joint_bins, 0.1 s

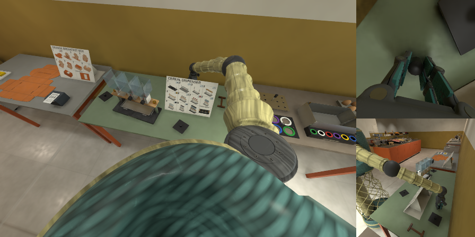R joints 77 50 60 48 -67 -55 -83, 811 -693 763, 0 -1 -100, -97 25 0, 29. Torso joints 802. Base. Head -34 57. Camera 108 -40 1637, 45 -30 -84, -56 -83 0

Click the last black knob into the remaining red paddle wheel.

128 128 128 128 128 128 128 36 128 128 128 128 128 128
